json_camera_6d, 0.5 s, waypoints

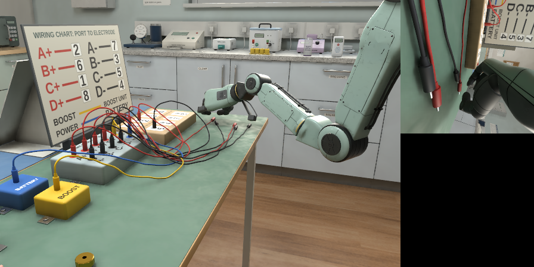R 53 -79 1348, -7 28 96, -100 -3 -6, 9, tips 22 37 129, 24 77 131, 8 52 89, -13 48 80. Base. Camera 1084, 1 -95 -30
{"arm": {"position": [0.053, -0.079, 1.348], "rotation": [-0.007, 0.959, -0.284, -0.998, -0.025, -0.061], "gripper": 0.009, "thumb": [0.022, 0.037, 0.129], "index": [0.024, 0.077, 0.131], "middle": [0.008, 0.052, 0.089], "ring": [-0.013, 0.048, 0.080]}, "base": [0.000, 0.000, 0.000]}

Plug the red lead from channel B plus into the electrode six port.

{"arm": {"position": [0.050, -0.063, 1.353], "rotation": [-0.053, 0.960, -0.276, -0.999, -0.050, 0.018], "gripper": 0.009, "thumb": [0.022, 0.036, 0.129], "index": [0.023, 0.076, 0.131], "middle": [0.008, 0.052, 0.089], "ring": [-0.013, 0.048, 0.080]}, "base": [0.000, 0.000, 0.000]}
